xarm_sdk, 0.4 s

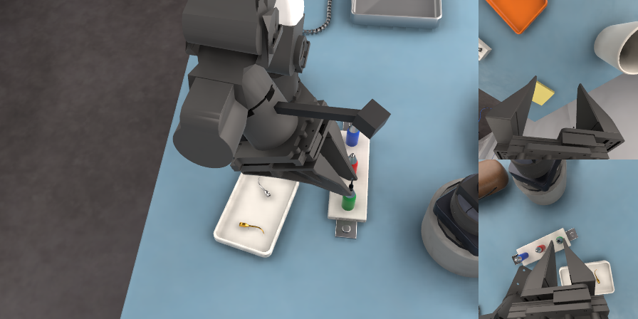R 92 -108 906, -29 41 -87, 81 58 0, 18. L 397 296 959, -3 2 -100, 0 100 2, 75. Camera 334 140 1470, -24 -50 -83, -85 52 -7
right.set_servo_cartesian([92.3, -107.7, 906.2, 179.7, -30.0, 125.7])
right.set_gripper_position(203)
left.set_servo_cartesian([397.4, 295.7, 958.9, 178.8, -1.8, -179.9])
left.set_gripper_position(850)

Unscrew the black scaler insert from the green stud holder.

right.set_servo_cartesian([91.7, -108.4, 904.6, 180.0, -30.1, 124.6])
right.set_gripper_position(204)
left.set_servo_cartesian([397.4, 295.5, 958.9, 178.8, -1.8, -179.9])
